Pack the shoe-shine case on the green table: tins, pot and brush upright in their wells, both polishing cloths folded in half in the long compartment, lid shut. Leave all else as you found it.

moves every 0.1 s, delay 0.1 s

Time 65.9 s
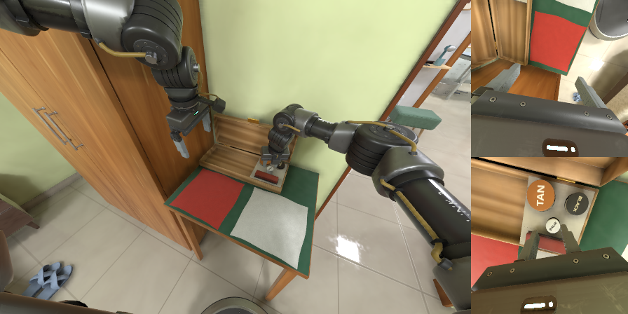C543 R540639384499596529600499504043e580562320 L470581349500598519458518411106e416498309

R471499486504480499500 L490537521501500502492
R471498485504479499500e499496501 L490535520502500502500
R471498484504479498500 L490535519502500502491
R470498484504479498500 L490535520502500502500e504520514
R470498485504480499500 L490536520502500502492
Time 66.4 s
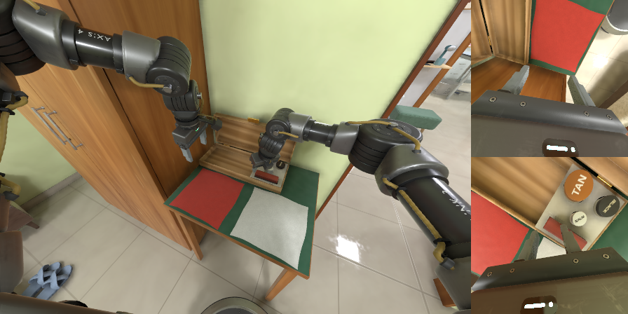C543 R526638376492594534593495537043e581560320 L465598359497598521457518411076e416508317

R471498486504480499500 L490536520502500502500
R472498485503480499497 L491536520501500502491
R471498485504480498500 L490535520501500502500e499533517
R470499483504480498500 L490536520502500502492
R467500482504480499500 L489537520502499502500
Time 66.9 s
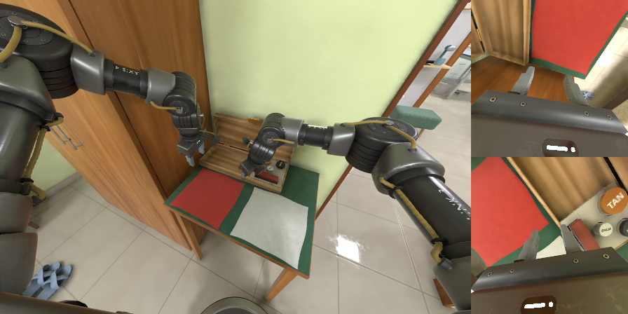C543 R512637369482592535574489566040e578560320 L461616369493597523457518412059e418521325

R467502481504480499500 L489538519502499502492e501532512
R470505480504480499500 L489539515502500502500e499534511
R474510479501483500500 L488540508500500503497e499534510
R478515478496488502500 L488538498495500504500
R482523476491493504500e496516500 L488538487491500505500e505530508
